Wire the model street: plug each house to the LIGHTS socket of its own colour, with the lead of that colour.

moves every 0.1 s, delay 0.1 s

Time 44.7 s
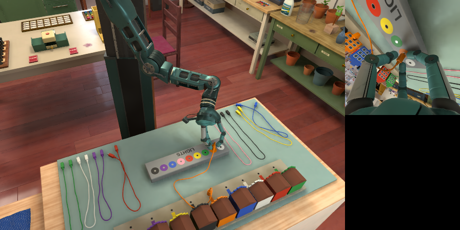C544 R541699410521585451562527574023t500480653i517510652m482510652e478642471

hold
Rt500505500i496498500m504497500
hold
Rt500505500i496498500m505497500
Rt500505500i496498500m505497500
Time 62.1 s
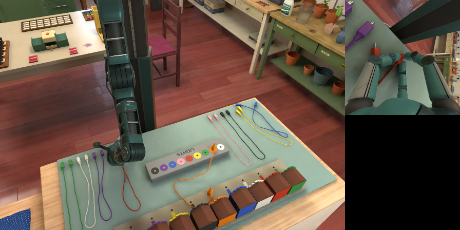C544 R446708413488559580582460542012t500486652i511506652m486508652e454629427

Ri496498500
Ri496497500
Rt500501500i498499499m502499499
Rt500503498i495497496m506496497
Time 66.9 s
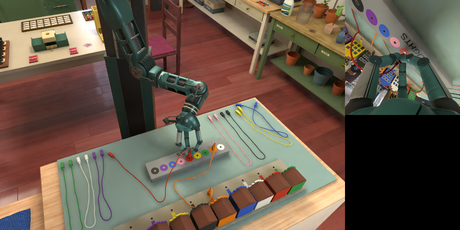C544 R516698400506585448579527555003t500487651i502501650m487507652e468646469

R502503501i498497498m510490493
R501502500i498497498m510490493
R497502499t500510495i496496497m511489492
Rt500511494i495495496m513488491
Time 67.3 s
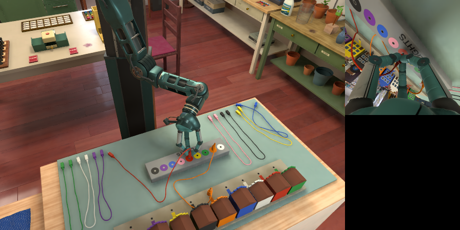C544 R516699400506585448579527555003t500488651i502501649m488507652e468645469

R501502500t499513493i493494495m515487490
R502502499i493494495m514487490
R499503498i494494495m514487490
R498504498i494494496m514487490
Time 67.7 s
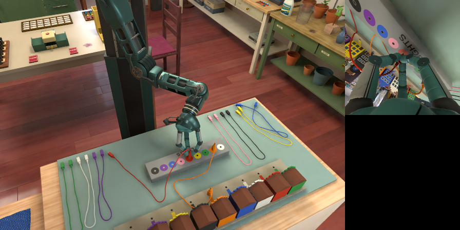C544 R516699400506585448579527555002t500488651i502501649m488507651e468645469

R499505498i494494496m514487490
R500505499i494495496m514487490
Ri495495496m514487490
Rt499513493i495495496m514486490
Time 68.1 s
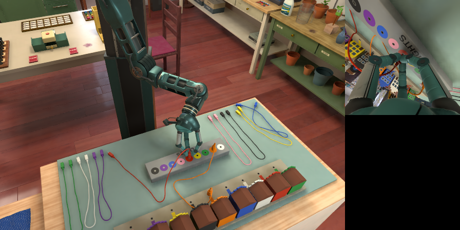C544 R516699400507585448579527555002t500488651i501501649m488507651e468645469

R500504498t499513493i495495496m514486490
Rt499513493i495495496m514486490
R500505498500500500500t499515492i492493494m517485488
R500508499499500500500t499516491i491493494m518484487
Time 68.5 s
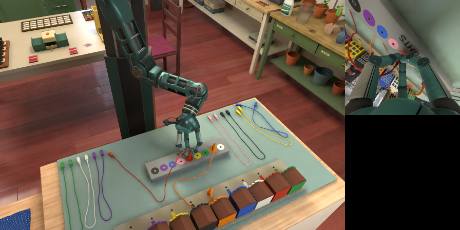C544 R516699400506585448579527555002t500488651i501501649m488507651e468645469

R500510499498500500500t499516491i491493494m518484487
R500511499498500500500t499516491i492493494m518484487
R499511498500500498500t499516491i492493494m518484487
R498510496504500496500t499515491i492493494m518484486
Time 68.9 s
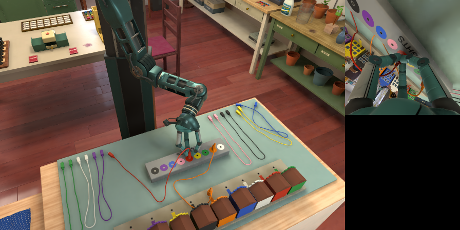C544 R516700400507583445579529554001t500488651i501501649m488507651e468645470

R499509495506500498500t500514493i486492489m519489488
R500509495506500503500
R502509495504500507500
R502510497500500508500
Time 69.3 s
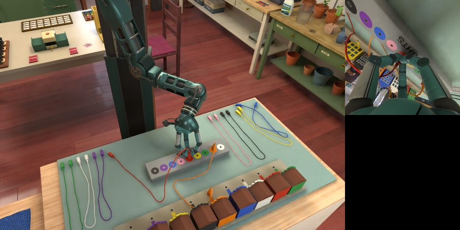C544 R516701400508586449580525555001t500488651i501500648m488507651e467645469

R501510497498500504500
R499510497500499499500
R498509497502499497500
hold
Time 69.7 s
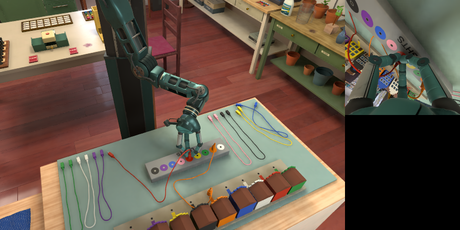C544 R516701400505585448579529555001t500488651i501500648m488507651e469645469

R499507497501500499500
hold
hold
R500502498
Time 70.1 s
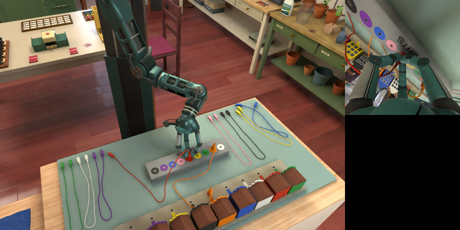C544 R516701400507585448579527555001t500488651i501500648m488507651e468645469

R500498498
R500498498
hold
hold
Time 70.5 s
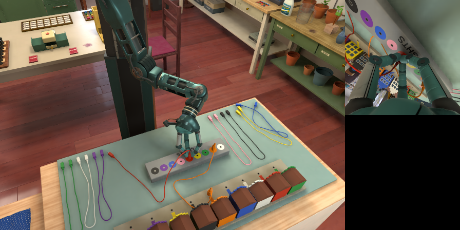C544 R516701400507586449579527555002t500488651i501501649m488507651e468645469

Rt500512494i488493491m517490490
Rt500505497i495497496m507496496
Rt500499500i501500500m500500499
Rt500499500m499500500
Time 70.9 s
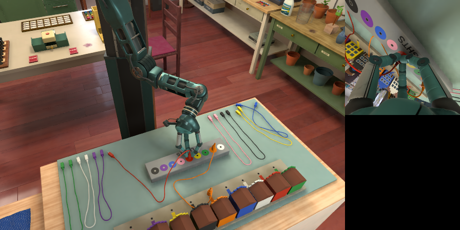C544 R516701400507586449579527555003t500487651i501501649m487507651e468645469

R500500500t500498500i502501500m499501500
Rt500498500i502501500m499501500
Rt500496500i505503501m496502500
Rt500494500i512507502m495503500
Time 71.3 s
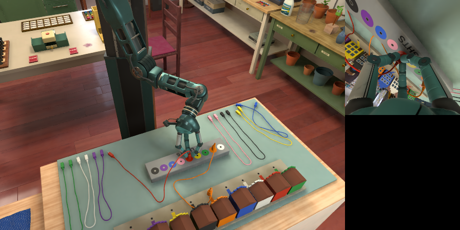C544 R516701399507585449579527555007t500484652i503502649m485508652e468645469

Rt500496501i512507503
Ri510506503m499501501
Rm501499501
Ri504503501
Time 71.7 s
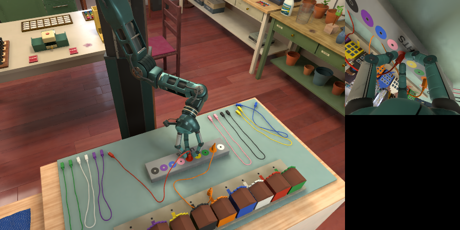C544 R516701399507585448579527555022t500480652i514508651m481511652e468645469

R500500500i505503502
R500498500i506503502
R499497500i506503502
R499497501i505503502
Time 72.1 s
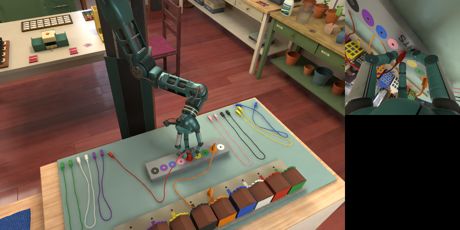C544 R516700399507585449579527555023t500480653i517510652m483510653e468645469

R500497500
hold
Ri499500500
R500500500i498499499
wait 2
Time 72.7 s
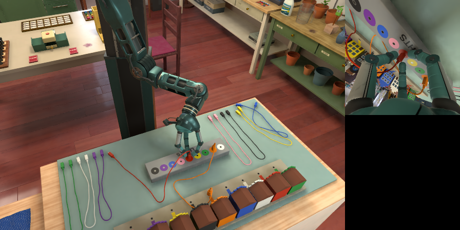C544 R516699399507586449579527555025t500480653i519511653m483510653e468645469

R499494502501500501500
R499486505502500501500
R499473506506498503500
R499462506512495506500
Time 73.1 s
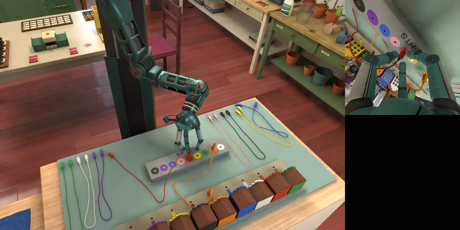C544 R515695401506587451579527556024t500480653i518511653m483510653e467646469

R498452506517493508500
R496448507520491509500
R483456507520491510500
R468469506520490511500
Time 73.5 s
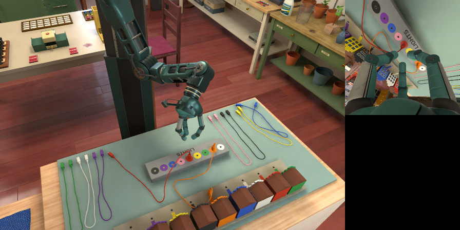C544 R514675404499596473569520570024t500480653i518511652m483510653e471643465

R455490503520490511500
R449506498520491511500
R447517494519491510500
R449521491519491510500
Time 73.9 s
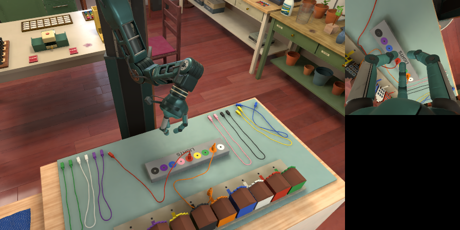C544 R494673405486599501556507582024t500480653i518511652m483510653e468643460

R450524490519491510500
R452524490518491510500
R451524491518491510500
R451524490518491510500
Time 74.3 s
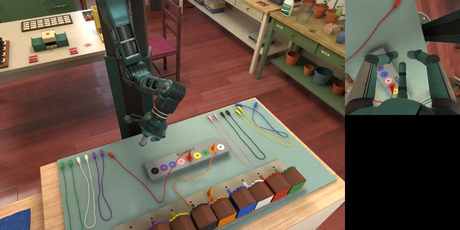C544 R473682402470592525545491589024t500480653i518511652m483510653e461644456

R451525490518491509500
R452526491517491509500
R456525493516492509500
R462524495514493508500
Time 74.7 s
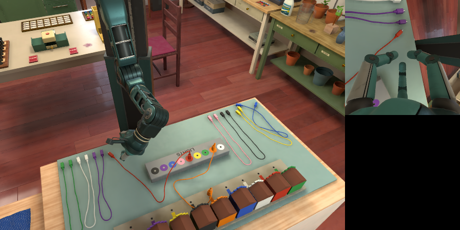C544 R452693398454578543536472589024t500480653i518511652m483510653e457643450

R473521498509495505500
R484518503505497503500
R492513504
R496508503500499500500
